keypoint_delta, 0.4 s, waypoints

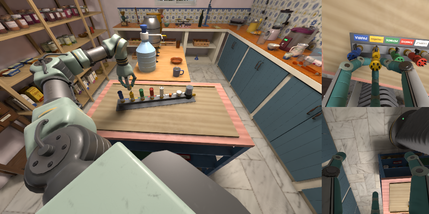R 530 305 -27, 0 100 0, -78 0 62, 142, tips 0 -82 147, 71 41 147, -71 41 147. L -204 408 567, 0 100 0, 72 0 70, 25, tips 0 21 146, 18 -10 146, -17 -10 146. Base. Head 39 46. Camera 573, 0 73 69, 100 0 0

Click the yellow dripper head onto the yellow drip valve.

R500500500500500500500500500 L502500499490499490511499511t500490496i488507494m513508494 B500500500
